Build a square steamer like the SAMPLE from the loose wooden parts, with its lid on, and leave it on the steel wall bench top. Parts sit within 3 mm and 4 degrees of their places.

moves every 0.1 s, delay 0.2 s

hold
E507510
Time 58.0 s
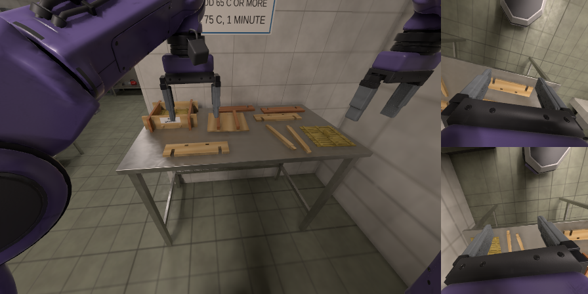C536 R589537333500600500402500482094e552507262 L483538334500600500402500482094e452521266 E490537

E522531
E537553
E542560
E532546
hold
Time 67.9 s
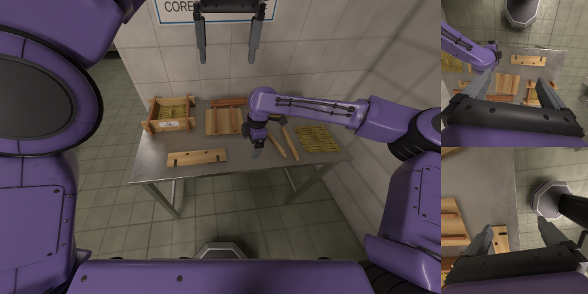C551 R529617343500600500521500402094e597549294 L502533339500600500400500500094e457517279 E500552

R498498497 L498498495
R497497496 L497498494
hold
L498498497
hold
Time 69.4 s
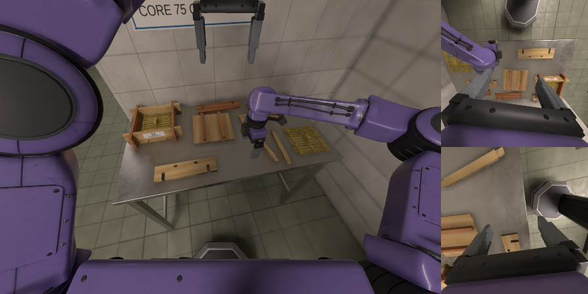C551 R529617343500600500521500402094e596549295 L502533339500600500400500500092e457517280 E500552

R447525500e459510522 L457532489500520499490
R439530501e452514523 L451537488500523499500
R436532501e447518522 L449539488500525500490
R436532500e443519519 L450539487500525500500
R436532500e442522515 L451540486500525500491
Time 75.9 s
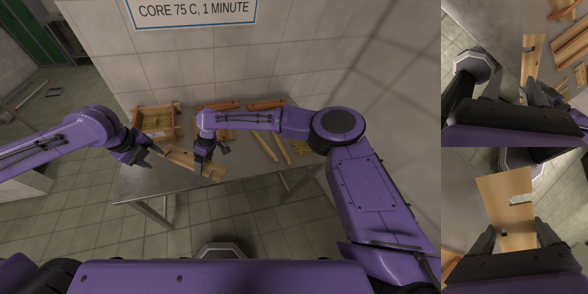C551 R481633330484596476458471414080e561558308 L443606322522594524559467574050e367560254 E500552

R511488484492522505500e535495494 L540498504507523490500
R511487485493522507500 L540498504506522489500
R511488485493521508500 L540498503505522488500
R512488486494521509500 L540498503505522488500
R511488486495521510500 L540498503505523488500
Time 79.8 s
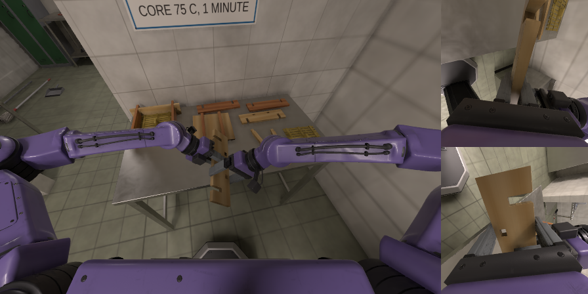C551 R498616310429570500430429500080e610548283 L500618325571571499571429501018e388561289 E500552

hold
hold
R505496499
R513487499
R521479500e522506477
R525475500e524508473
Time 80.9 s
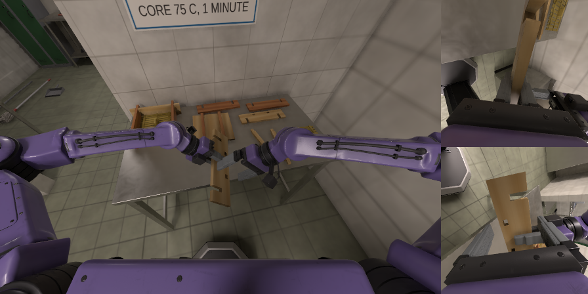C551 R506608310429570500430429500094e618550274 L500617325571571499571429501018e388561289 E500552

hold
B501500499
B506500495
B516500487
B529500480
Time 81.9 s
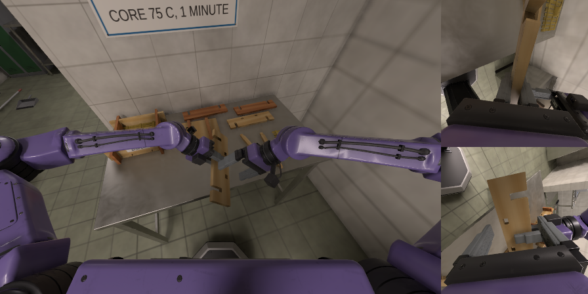C551 R507607310429570500430429500094e619550273 L500618325571571499571429501018e388561289 E500552

B566498448
B565498449
B561498451
B555499454
B547499461
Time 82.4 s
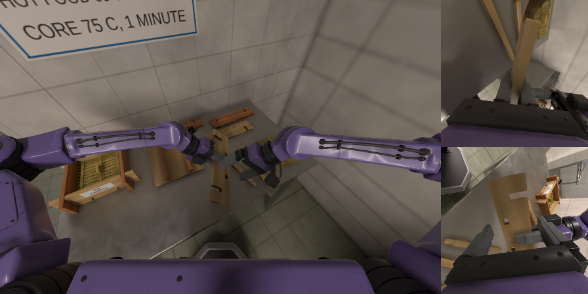C551 R507608310429570500430429500094e619550273 L501618325571571499571429500018e388561289 E500552

B537500469
B526500477
B514500487
R498498496 L498498496
hold
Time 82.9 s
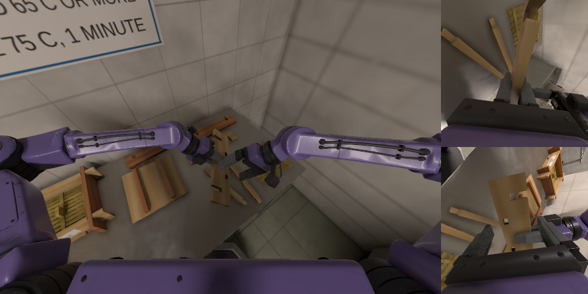C551 R507608310429570499430429500094e619550272 L501618325570571499571430500018e388561288 E500552

L498498497500499500500
R500500500
hold
hold
hold
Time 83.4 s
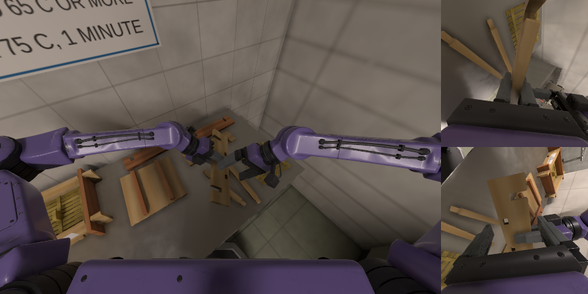C551 R507607310429570500430429500094e619550274 L500617325571571500571429500018e388561289 E500552

L500499499
hold
hold
hold
L495499500499496501500
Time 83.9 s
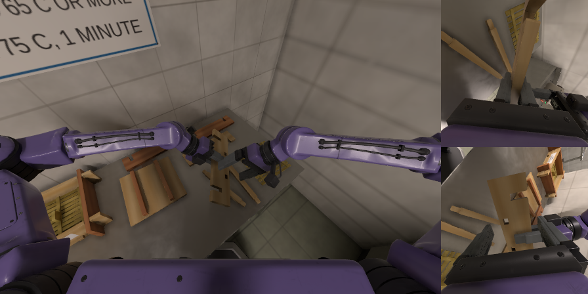C551 R507607310429570500430429500094e619550274 L500617325570571499571430501018e388561289 E500552

L488499499499491503500
L480499499498485504500
L474499499497481506500
L470499499496479507500
L468498499496478507500
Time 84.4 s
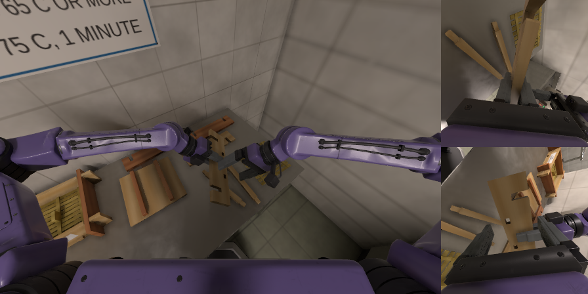C551 R507607310429570500430429500094e619550273 L498617325569572503572431506018e386558286 E500552

L468499499496477507500
R500501500500500500493 L468499499496477507500e488487478
R499504500501497497500 L467499498495477508500e490489480
R499510500501494494485 L467499498495477508500
R498516501502490490500 L466499498496476508500
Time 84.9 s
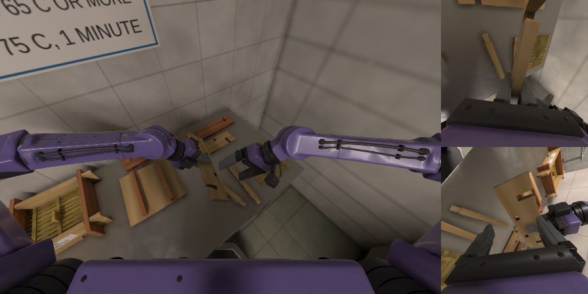C551 R507607310429570500430429500087e619550273 L485617325558579520572439534018e381551277 E500552

R498523501503487488485 L466499498496476508500
R498526502504484486500 L466498498496476508500
R498527501504483485489 L466498498495477508500
R498527501504483484500 L466499498495477507500
R498527502504483484500e468493526 L466499497495477506500
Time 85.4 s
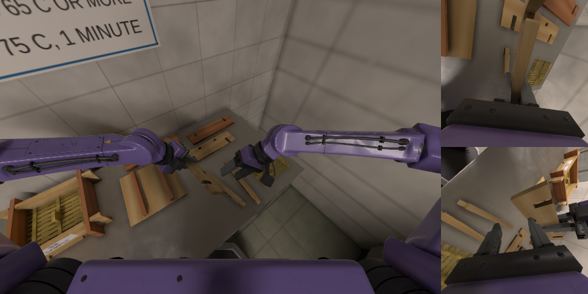C551 R506614310439579493422438488057e613547280 L471617324540586532561449560018e377547269 E500552

R498528502504483484500 L466499496494476505500
R498527503505483484500 L466498496493476504500e494501486
R498527504507483485500 L467498496492476503500e493502486
R498527504508483486500 L467499495491477502500e494505487
R498526504509483487500 L468499495491477502500e493505487
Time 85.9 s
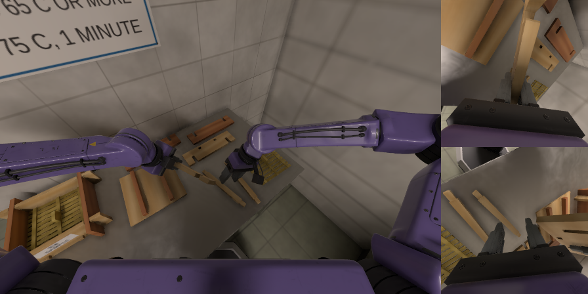C551 R505626311461591485416458464046e599544291 L457616323522591535541458581018e374546263 E500552

R498526504510483487500 L467498495491477501500
R498526505510484487500 L468498495491477501500
R498526505510484487500 L468498494491476501500
R497526506510483487500 L468499494491476501500
R498526506510484488500e464503511 L468498494491476501500e493515490
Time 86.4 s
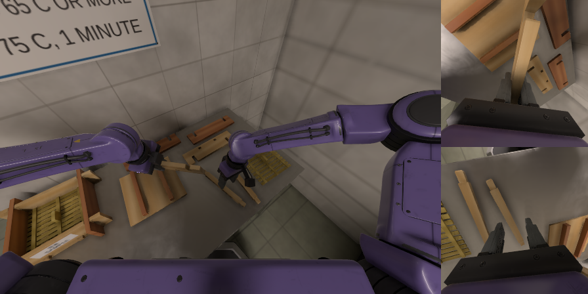C551 R504637313483598490422480441046e585542298 L444616321510595529512470594018e371549257 E500552

R499528504507488491500e471508510 L468498494492477501500e493520491
R499527502505493495500e480512509 L468498494491477501500e492522491
R500521501 L468498494491477501500e494518491
R500511501501499499500 L469498494491477501500e495515492
L474498495493481501500e497513494
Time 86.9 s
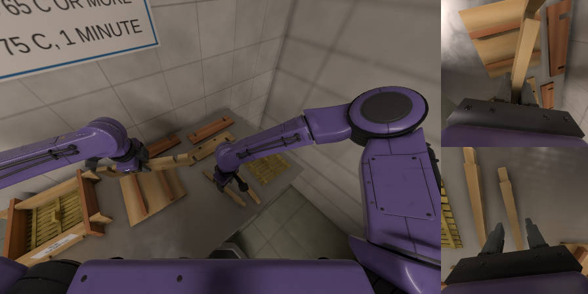C551 R504647315498600499433498426046e571544303 L432615319502598521483480596018e368555252 E500552

L480498496494485501500e497511496
R500500499 L487499497496491501500
hold
hold
hold
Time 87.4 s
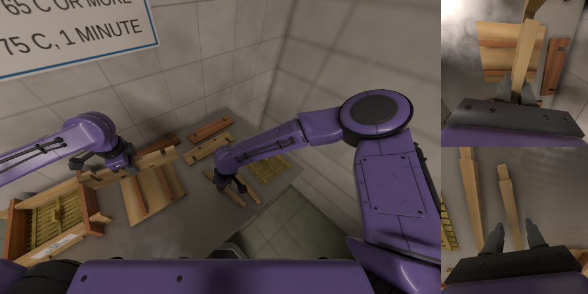C551 R503651315500600500434500425046e570546304 L421615317497599510456490589018e366561249 E500552

hold
R501507500
R501515500
R502521501
R502521501
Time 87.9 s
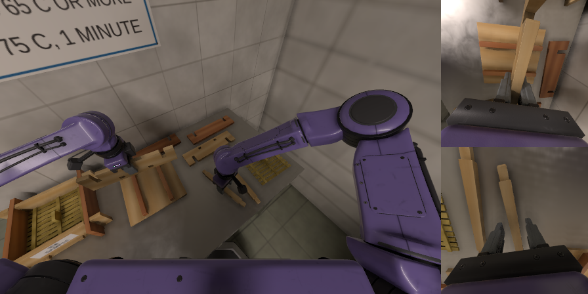C551 R504652315500600500434500425046e570546304 L420615317496600509455490589018e366561249 E500552

R502515501
R501507500501500500500
hold
R500500499500500500460
R500500500500500500460
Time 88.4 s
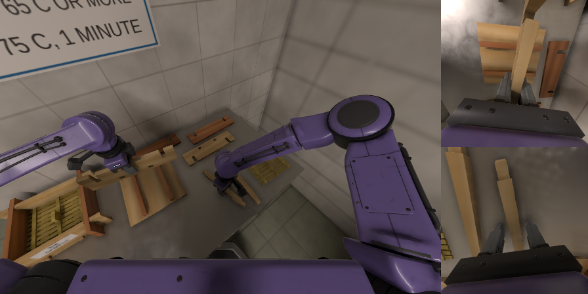C551 R504658315500600500434500425046e568549305 L420615317496600509455490589018e366561249 E500552

R500500500500500500460
hold
R500499500
R500492500
R500482500
R501470500e510484493
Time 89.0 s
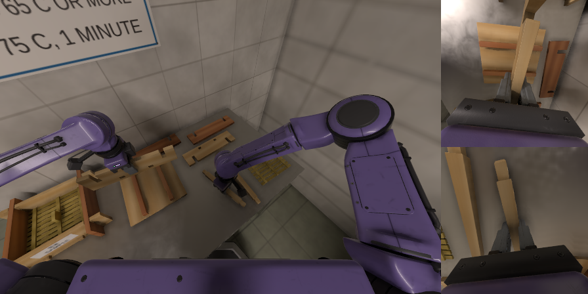C551 R504658315500600500434500425021e567549305 L420615317496600509455490589018e366561249 E500552

R500461500e513481491
R500462499
R500469499
R500481500
R500490500
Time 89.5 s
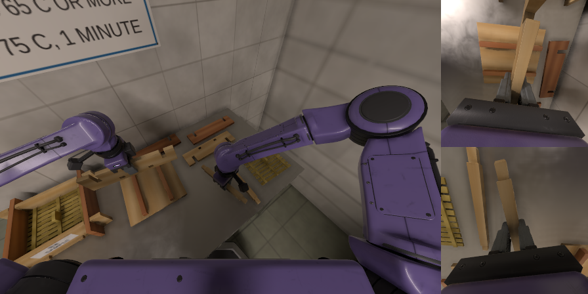C551 R504646315500600501434500425021e571543302 L420615317496600509455490589018e366561249 E500552

hold
hold
hold
R503494503500496499500 L507499500499496499500
R506487507499492497500 L515499501498491498500
R510477513498487495500 L526499502496485497500
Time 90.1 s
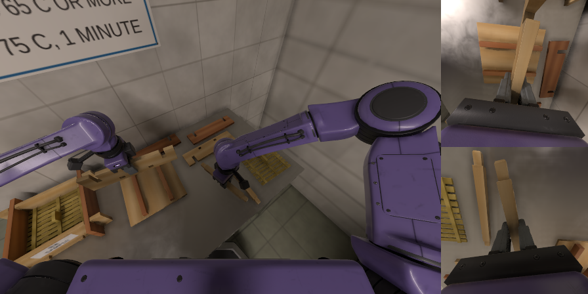C551 R504642315500600500434500425021e572540301 L420615317496600509455490589018e366561249 E500552

R513470518497483494500e508496496 L534500502495481496500
R515465521497480493500e508495495 L539499503495478495500
R516463522497478492500e507495496 L541499503495477494500
R516463522497478492500 L541499503495476494500
R516462522497478492500 L541499503495476493500
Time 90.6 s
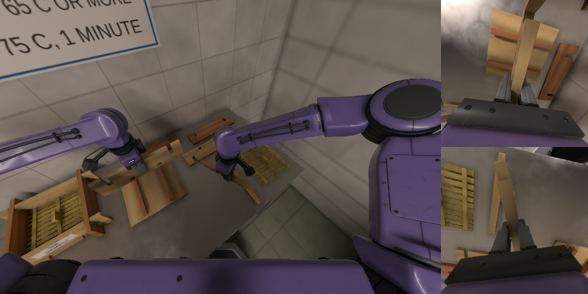C551 R508633321506600498449502414021e575539299 L430615318498600503438496578018e371550258 E500552

R515463522497478492500 L541500503495476493500
R515463522497478492500 L542499503495476493500e521484522
R515463522498478492500 L542499503496476492500
R513465521498479492500 L542499504497476492500
R501475516498484494500 L542499505498476491500
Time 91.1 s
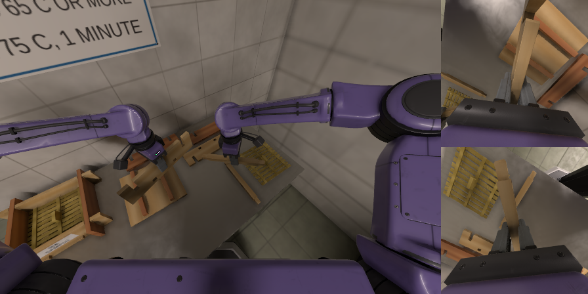C551 R514618330518598498479502402021e576536297 L447615319507600497415507553018e381539268 E500552

R490488510499490496500e483501505 L542499505498476492500
R487496505 L542499505498476491500e519491515
L540498505498477492500e518492514
L535498504498480493500
R499500499500500500500 L528498503499484494500
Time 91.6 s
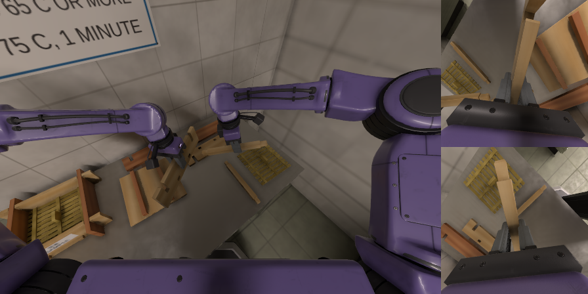C551 R514609336526597500500500400021e572534298 L464615321518598497404518521018e390533276 E500552

R500500499 L518499502499490496500
hold
hold
hold
L500499500
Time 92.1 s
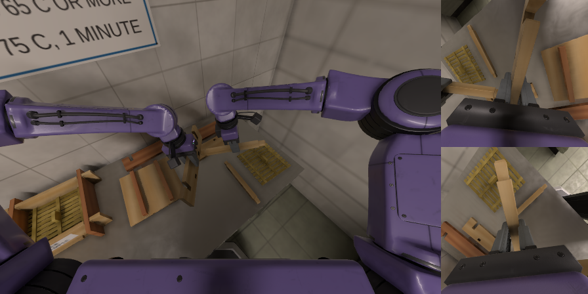C551 R513609336526597500500500400021e571534298 L474614322525597500403525501018e394531279 E500552

hold
hold
R497501500
R493502501
R490503501
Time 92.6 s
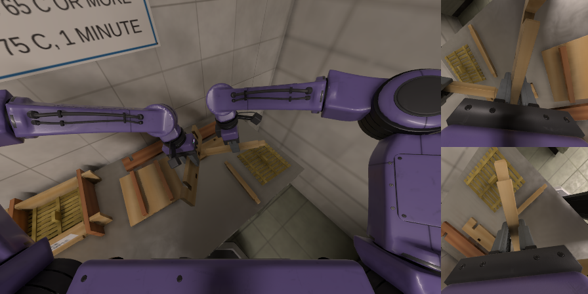C551 R513609336526597500500500400021e571535298 L475614322526597500403526500018e395531279 E500552

R489503500
R488503500
R487503499
R487503500
R488503500
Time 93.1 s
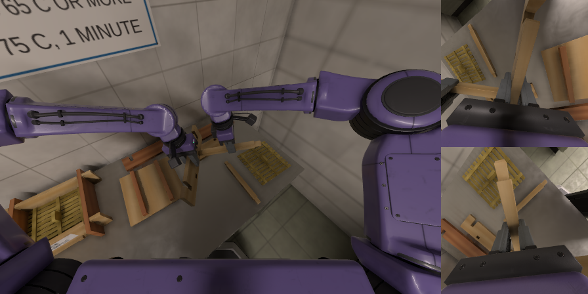C551 R509610336526597500500500400021e568535299 L475614322526597500403526500018e395531279 E500552

R491502500
hold
hold
hold
R500500499500500500519
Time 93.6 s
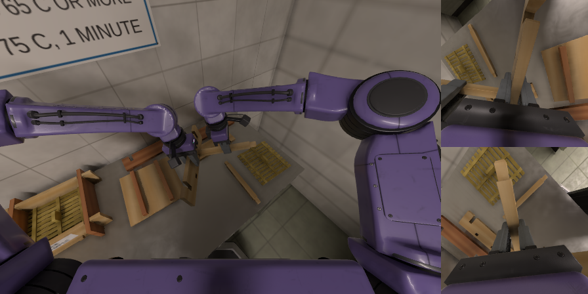C551 R506611336526597500500500400021e564536299 L475614322526597500403526500018e395531279 E500552

hold
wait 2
R501499500
R505490500
R511479499500501500500e512492494
R520468495500503501500
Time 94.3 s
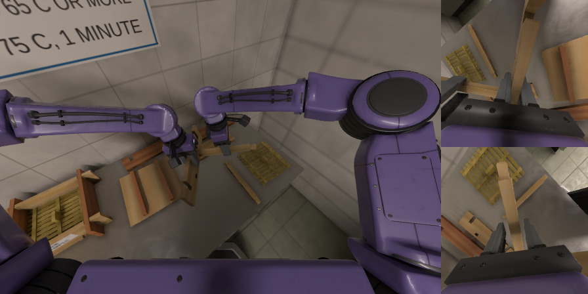C551 R506611336526597500500500400040e563536299 L475614322526597500403526500018e395531279 E500552

R528464489500507502500
R534471478500512503500
R536484470500518505506 L499499499
R535497466501521505500e546489477 L489499498
R531508468501523506500 L476499497
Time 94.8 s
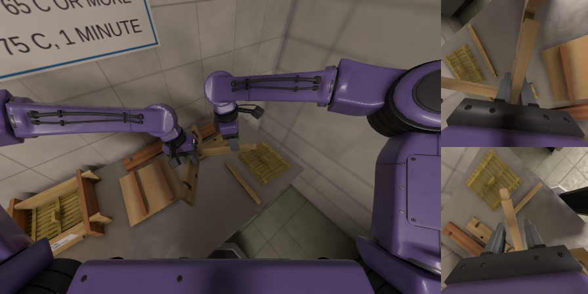C551 R514600333524597499494500400040e572529294 L475614322526597500403526500018e395531279 E500552

R522523477502523505500 L459499496
R511537486502523505500 L444500494e458521465
R503548494502523505500 L435500493e454529457
R499553497503523505500 L431500492500500500500e455536453
R498555499503523505500 L431500492e459543452
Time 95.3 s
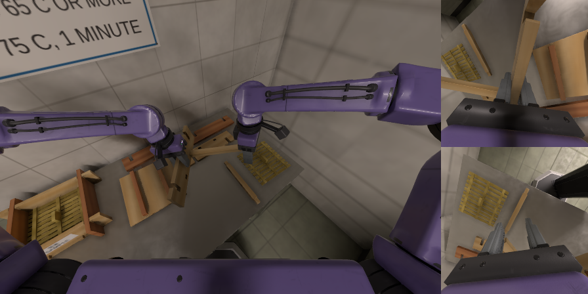C551 R525605323515599496464501407046e587528287 L463614321526597500403526500018e385535272 E500552

R499555500504523506500 L433500492500500501500e463553453
R499555500504523506500 L434500491e468567455
R499555500504522506500 L436501492e476573460
R498555500504522505500 L443501493
R498554500504521505500e495521514 L454501495
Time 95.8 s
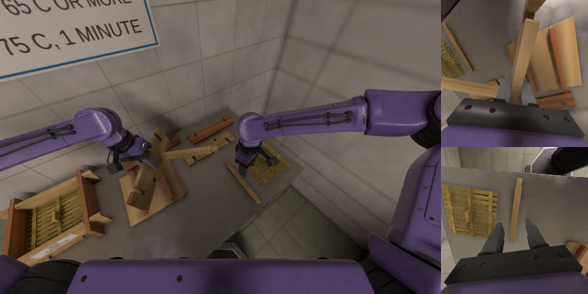C551 R525627322507600496435501424046e589535292 L436614318527596501404527500018e368554253 E500552

R499548500503516504500 L472500497
R500539500 L486500498
R501525500
L499499500
hold
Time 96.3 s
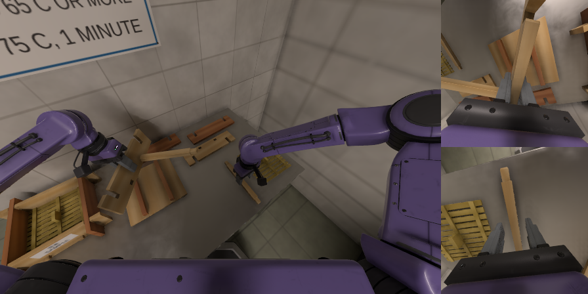C551 R524648322500600500418500443046e587543298 L419614316526597500403526500018e365573243 E500552

hold
hold
hold
hold
R501507501500501500500
R501514501
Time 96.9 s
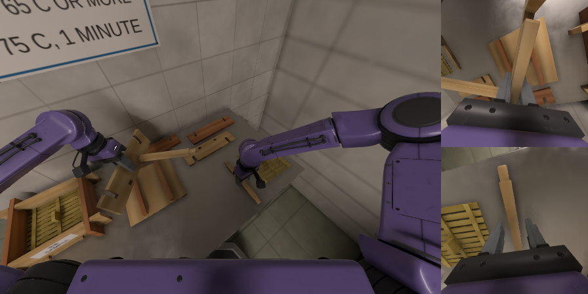C551 R524651322500600500417500444046e586544298 L419614316526597500403526500018e365573243 E500552

R501520501
R501521501e496513507
R501515501
R501508500
hold
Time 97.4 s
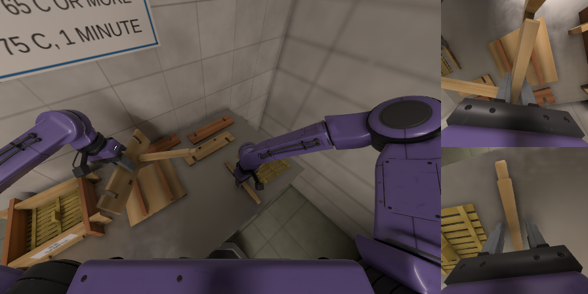C551 R524657323500600500417500444046e584547300 L419614316526597500403526500018e365573243 E500552

R500500499501500500460
R500500500501500500460
R500500500500500500472
hold
R500499500
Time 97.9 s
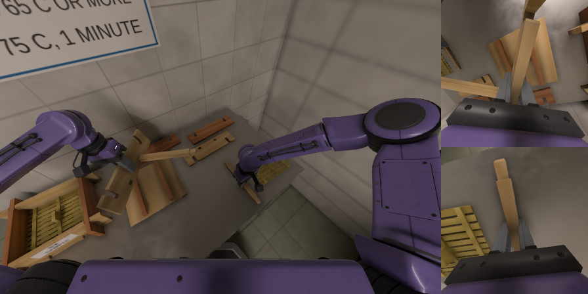C551 R524659323500600500417500444021e584548301 L419614316526597500403526500018e365573243 E500552

R500492500
R500482500
R500469500
R501461499e510480487
R501462499e511482487
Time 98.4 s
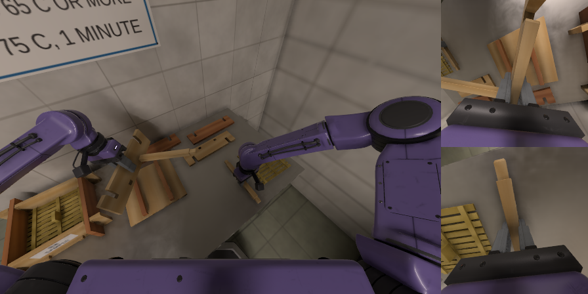C551 R524655323500600500417500444021e584547300 L419614316526597500403526500018e365573243 E500552

R501469499e509486489
R500481500e503492494
Re502496497
hold
R500499500
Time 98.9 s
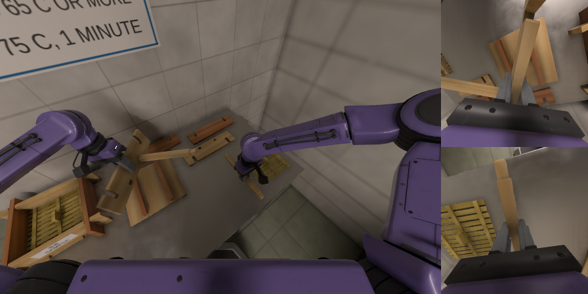C551 R525643323500600500417500444021e588540296 L419614316526597500403526500018e365573243 E500552

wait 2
R499495498500497499500
R498490496499492498500
R497483493498486497500
R496478491497482496500
R496474490496480496500
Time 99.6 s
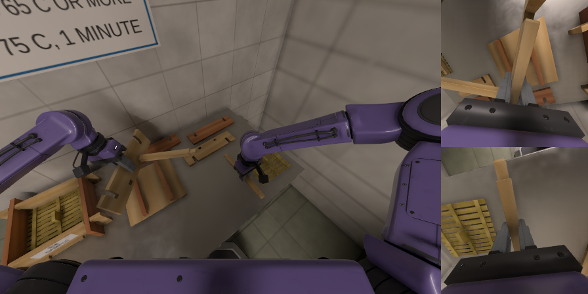C551 R524641322501600500419500442021e588539295 L419614316526597500403526500018e365573243 E500552

R495473490495478496500e498494497 L502499500
R496473490495478495500e498494497 L512499501
R495473491496478495500 L525499502
R496472491496478495500 L542499504
R496472490497478495500 L555499506e511452533
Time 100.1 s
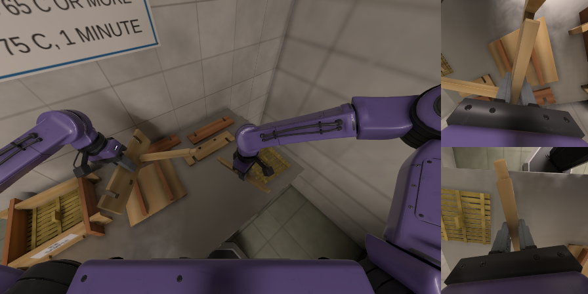C551 R523631319507600496438501421021e587536294 L420614316526597500403526500018e365572243 E500552

R496472490497477495500 L564499507
R496473491498477494500 L568499507
R496473491498478494500e491490496 L570499507
R495472492498478494500e492490496 L570499507
R495473491498478494500e491491496 L569499507
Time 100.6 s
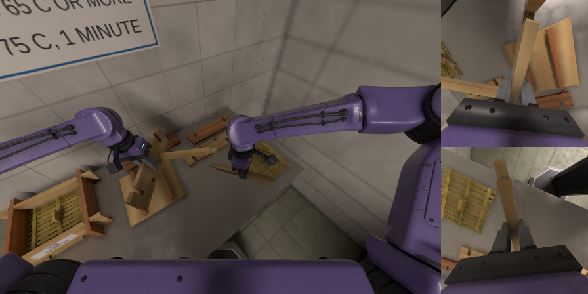C551 R521620315516599495466501406021e584531292 L440614319525597500403525499018e370552257 E500552

R493475492498479494500e489490497 L567499506
R487483494499484496500 L558499505
R480492496499490497500 L546499504e531487528
R482499498 L528499503
hold
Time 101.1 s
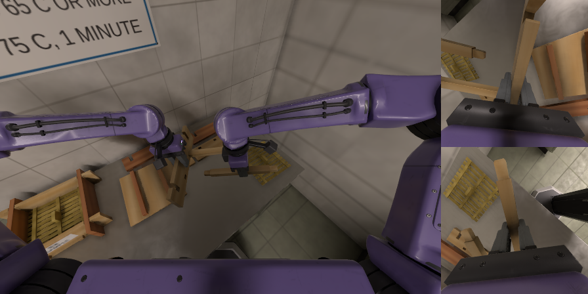C551 R518609311525597499496500400021e580527290 L467614321525597500403525500018e387537276 E500552

L504498501
hold
hold
hold
hold
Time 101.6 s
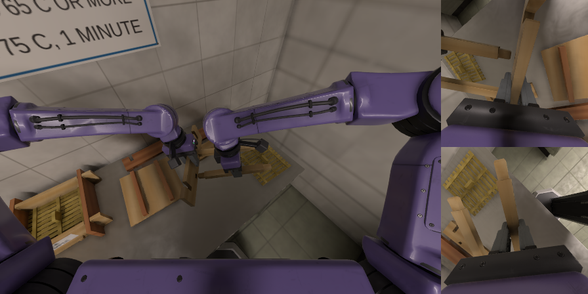C551 R513609311526596500500500400021e575527292 L475614322526597500403526500018e392536280 E500552

hold
R496499500
R493499500
R491500500
R490501500
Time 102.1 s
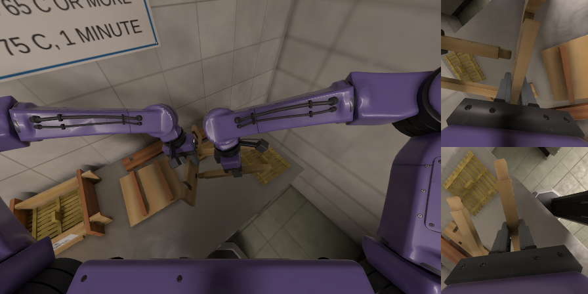C551 R513609311526597499500500400021e575527292 L475614322526597500403526500018e392536280 E500552

R488502500
R487503499
R486503499
R487503499
R491502500
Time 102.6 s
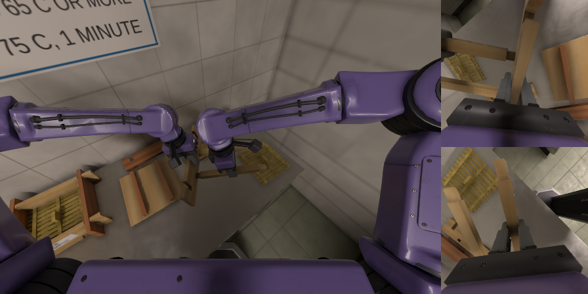C551 R509610311526596499500499400021e571527293 L475614322526597500403526500018e392536280 E500552

hold
hold
hold
R500500499500500501519
hold
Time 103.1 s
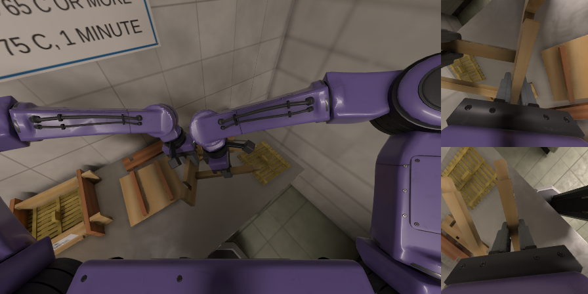C551 R505611311526596500500500400021e567527293 L475614322526597500403526500018e392536280 E500552

hold
hold
R501499500
R503493500e504500499
R506486500e508497495
R511477500e513492491
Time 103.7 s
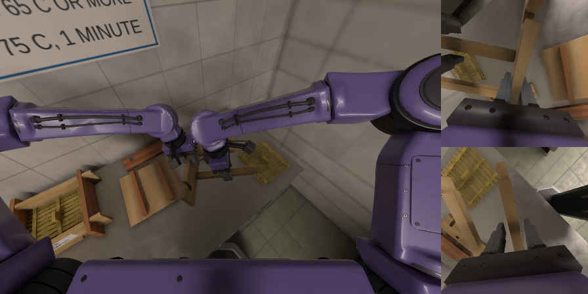C551 R505611311525597499500500400040e568527293 L475614322526597500403526500018e392536281 E500552

R514471500e515488487
R514471499e514488487
R511476499e511491489
R507485500500500499500e506495493
hold
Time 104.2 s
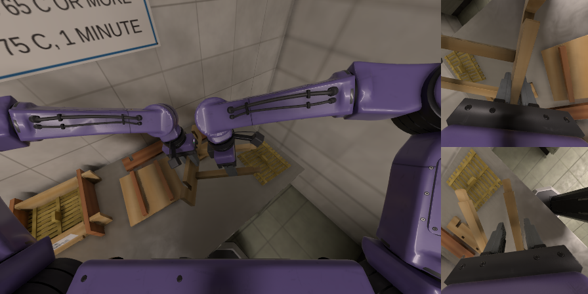C551 R509602311525597500500500400040e573524290 L475614322526597500403526500018e392536281 E500552

hold
hold
hold
B500500501
B502500508
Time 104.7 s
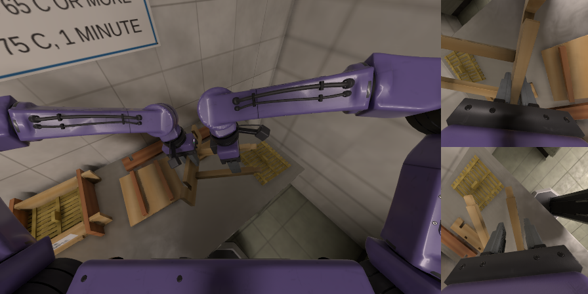C551 R511598311526597500500500400040e575523288 L475614322526597500403526500018e392535280 E500552

R500500499 B506500522
L499500500 B510500539
B513501553
R497500501 B515501563
L498499500 B517501568
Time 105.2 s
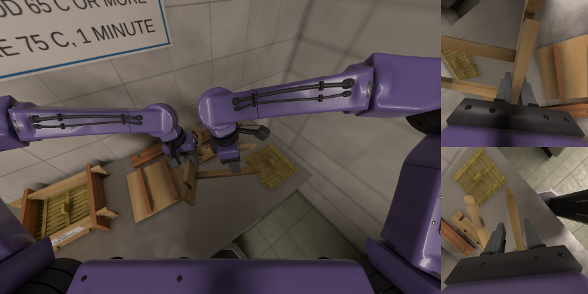C551 R511598311526597500500500400040e574523289 L474614322525597500403525500018e391535281 E500552

L499499499 B518501569
B517501568
R500500500 B515501562
B513501552
B510500539
